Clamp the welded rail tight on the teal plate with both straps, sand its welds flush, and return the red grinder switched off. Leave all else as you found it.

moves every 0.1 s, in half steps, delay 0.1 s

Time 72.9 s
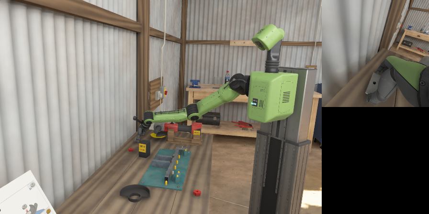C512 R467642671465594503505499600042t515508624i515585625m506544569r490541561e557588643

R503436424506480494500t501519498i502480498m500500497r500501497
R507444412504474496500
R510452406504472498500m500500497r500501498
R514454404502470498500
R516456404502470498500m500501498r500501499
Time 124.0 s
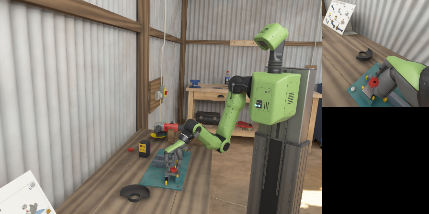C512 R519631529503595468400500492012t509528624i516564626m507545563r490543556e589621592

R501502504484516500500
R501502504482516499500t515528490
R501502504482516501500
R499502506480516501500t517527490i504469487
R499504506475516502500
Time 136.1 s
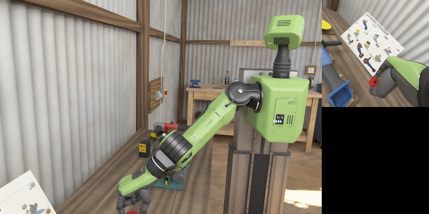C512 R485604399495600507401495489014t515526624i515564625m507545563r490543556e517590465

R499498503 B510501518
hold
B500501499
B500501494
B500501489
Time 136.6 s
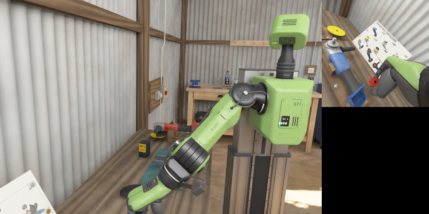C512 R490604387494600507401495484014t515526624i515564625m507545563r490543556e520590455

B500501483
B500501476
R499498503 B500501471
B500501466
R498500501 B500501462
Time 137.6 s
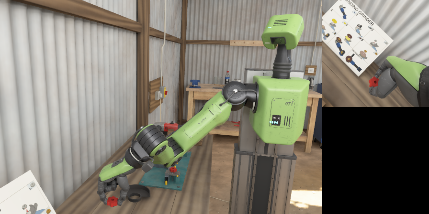C512 R465604422496600508400495507014t515526624i515564625m507545563r490543556e510590481

R501498501500500500500 B501501436
B501501432
R500500503 B500501429
B500501425
B501501422
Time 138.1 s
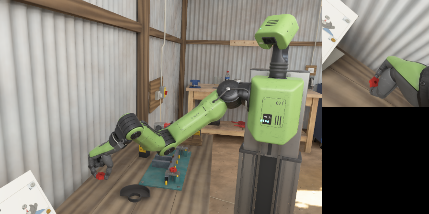C512 R449604462498600509405495531014t514526624i515564625m507545563r490543556e507590509

B501501421
B501501419
B501501416
B501501414
B501501413
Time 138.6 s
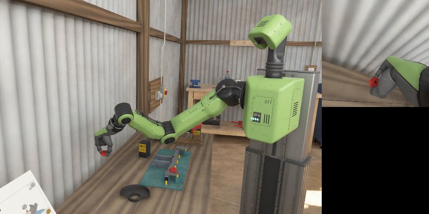C512 R443604515500600509419495558014t514526624i515564625m507545563r490543556e512590542

B501501413
B501501413
B501501412
B501502413
B501502413
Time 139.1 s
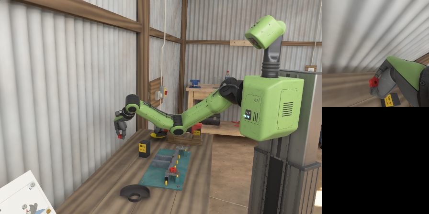C512 R455604572503600509442495581014t514526624i515564625m507545563r490543556e528590576

B502502414
Rt503518495 B502502415
B501502416
B501502418
R503498501 B502502421
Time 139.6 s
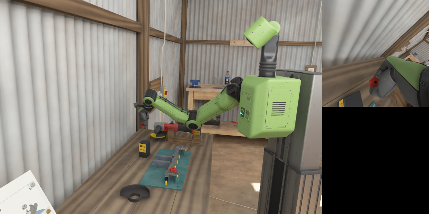C512 R483604621506600507471495595014t515526624i515564625m507545563r490543556e555590601

B502502423
B502502425
B502502428
B502503431
B502503434
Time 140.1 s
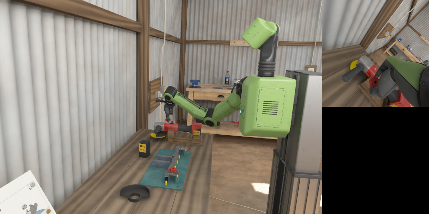C512 R521604655508600505498495600014t515526624i515564625m507545563r490543556e583590616

B502503439
B501503443
B501503447
R501498498 B501503452
B501503457
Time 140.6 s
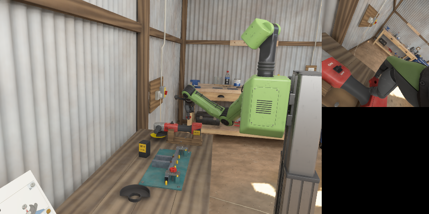C512 R556604674509600503521495598014t515526624i515564625m507545563r490543556e608590622

R498500499 B501503461
R498500499 B500503466
B500503471
B500503477
B500503482
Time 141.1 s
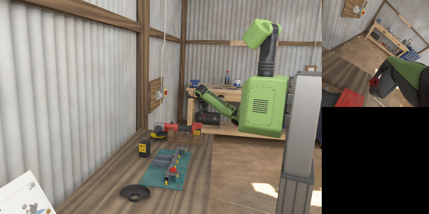C512 R580604681509600502534495594014t515526624i515564625m507545563r490543556e624590622

R497500498 B500503486
B500503493
hold
hold
R487500491502490501500 B500500500
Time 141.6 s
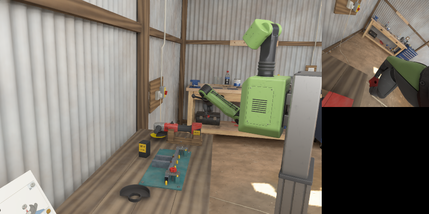C512 R587604683509600501538495592014t515526624i515564625m507545563r490543556e629590622

R473502482506480501500
R462504473508472502500
R455502465508466502500
R450502454506464501500
R447500445502464501500
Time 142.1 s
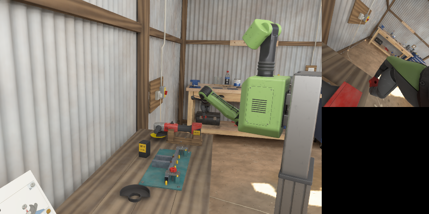C512 R579604678507599508520491598014t515526624i515564625m507545563r490543556e629594619

R445500437500464500500
R445502433500462500500
R447506429498462499500
R448508428496464498500
R449514424496464500500
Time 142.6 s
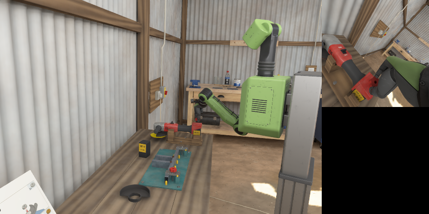C512 R566605662503599511485490598014t515526624i515564625m507545563r490543556e625602611

R452520423494464499500
R455524422494464499500
R455528422494464499500
R455530422494464499500
R456532420496462500500
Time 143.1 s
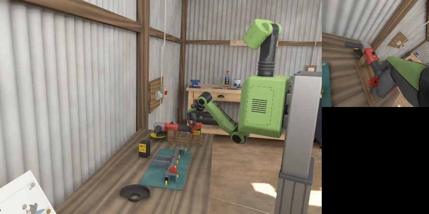C512 R553611641502600507454495588014t515526624i515564625m507545563r490543556e618611598

R456536420496462500500
R458540420494464499500
R458542420494464499500
R461542423494466499500
R468536436496472500500
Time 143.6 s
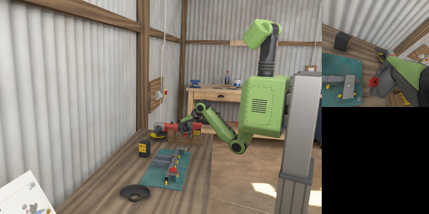C512 R542620620501600503426499568014t515526624i515564625m507545563r490543556e611618579

R476528451497480501500
R487516473497490501500
hold
R499500497
hold
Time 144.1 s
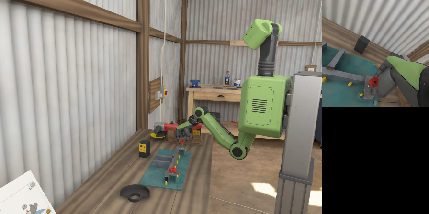C512 R537627610501600500417500555014t515526624i515564625m507545563r490543556e609620568

hold
hold
R501508498
R499516497500498500500
R499514497
R501510498
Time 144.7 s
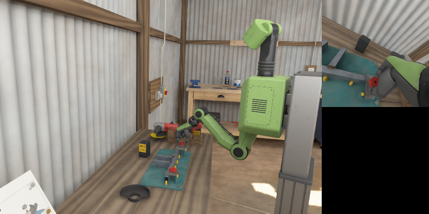C512 R537629609501600500416501555014t515526624i515564625m507545563r490543556e610621567

R500508500
R500508500
hold
hold
R500502500496508503500
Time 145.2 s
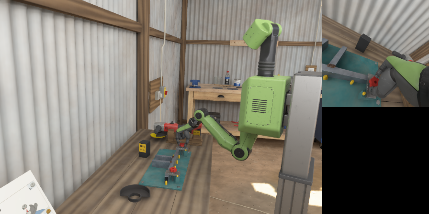C512 R537630609500600500416500555013t515526624i515564625m507545563r490543556e611621567

R502502501492516507500
R502502501489522508500
R504502502488524510500
R504502502487526511500
R504502502486526513500
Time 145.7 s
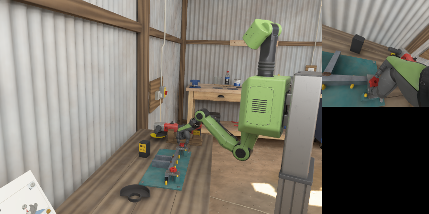C512 R537630609493599492427500568013t514527624i515564625m507545563r490543556e613621567

R504502502486526513500
R504504500487526516500
R504504500487528516500
R504504500486526518500
R504504500488526519500
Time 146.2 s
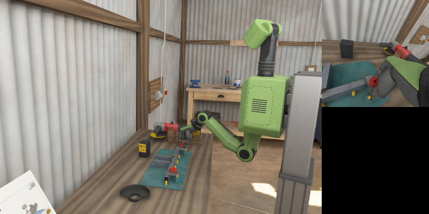C512 R537630609476596484445500584013t513527623i515565625m507545563r490543556e618622566

R504502500490524520500
R503498499493516514500
R501494498
R500492500
hold
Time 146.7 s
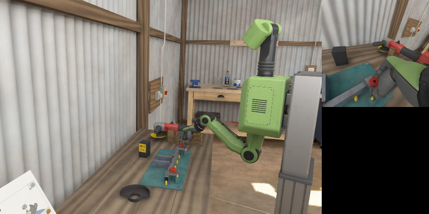C512 R538630610463591482458500591013t513527624i515565625m507545563r490543556e623623565

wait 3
R501500498500500500500
hold
R501498498
hold
R500500500t505517496i503482494
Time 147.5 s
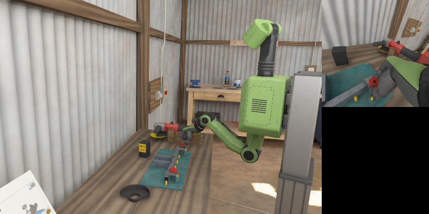C512 R538630610464591483458500591013t513527624i515565625m507545563r490543556e623623565

hold
hold
hold
R501496498t502512497i502487496
R499494497501498498500t501504499i501496499
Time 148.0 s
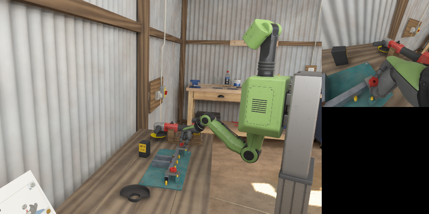C512 R538630610464591483458500591014t515526624i515564625m507545563r490543556e623623565

R499494497505490491500t500499500i500501500
R497496496507482486500t500498500i500502500
R497498496510480485500t500496500i500503500
R498502495509480487500t500495500i500504500m500500501
R501502494509482487500t500488500i500514499m500499505r500498505
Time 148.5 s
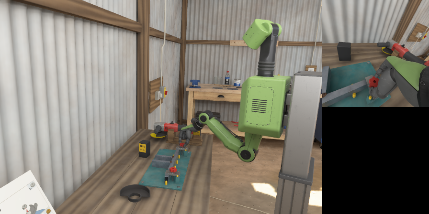C512 R538630609475595484447500585019t514523624i515568626m507545563r490543556e619623566

R500502496509482487500t500482500i500520499m500500506r500499505
R503502495509480487500t500486500i500516500m500500506r500499505
R504502493511478488500m500500506r500499506
R504502493510478489500m500499505
R504502493510478489500
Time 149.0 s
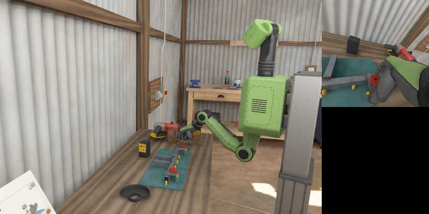C512 R539630608488599490432499573045t514506624i515588626m507544571r490540563e616622566

R503500495510478489500m500500502
R505500496512480490500r500500501
R505500496511480492500
R507500495509482491500
R517500498505492494500
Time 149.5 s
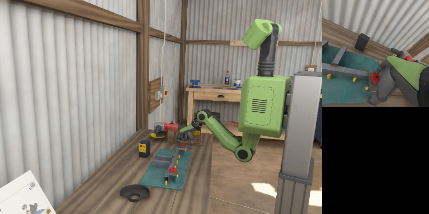C512 R541631607498600498419500558046t514506624i515588626m506544574r490540566e615622565

R530500500503504499500
R539500498500508500500
R543500491500506500500
R533500479500500500500i501493500
R518500469500494500500i502491501
